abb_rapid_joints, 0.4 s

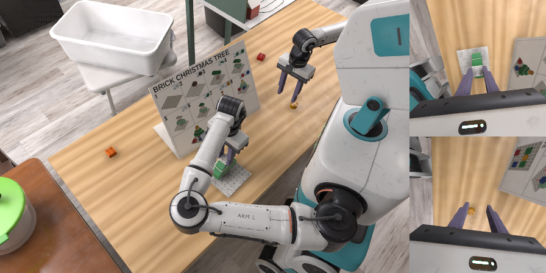R joints 103 79 -98 133 -85 91 -23, 319 -311 102, 0 0 -100, 97 -23 0, 54. L joints 88 28 -83 111 -89 97 -20, 388 76 108, 0 0 -100, 97 -23 0, 31. Torso joints 373. Base. Camera 168 575 1001, 30 -49 -82, -86 -51 0
T_ROB_R: MoveAbsJ [102.7,79.3,-98.4,133.2,-85.5,91.2,-23.1], vmax, fine, tool0;
T_ROB_R: g_MoveTo 53.8;
T_ROB_L: MoveAbsJ [88.3,28.1,-82.6,111.2,-88.9,96.7,-20.1], vmax, fine, tool0;
T_ROB_L: g_MoveTo 30.8;
Set_torso [373.1];
Set_base [0.0,0.0,0.0];

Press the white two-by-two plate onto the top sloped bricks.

T_ROB_L: MoveAbsJ [88.2,27.9,-82.7,110.9,-89.1,96.6,-20.1], vmax, fine, tool0;
T_ROB_L: g_MoveTo 21.2;
Set_base [-0.1,0.0,0.0];
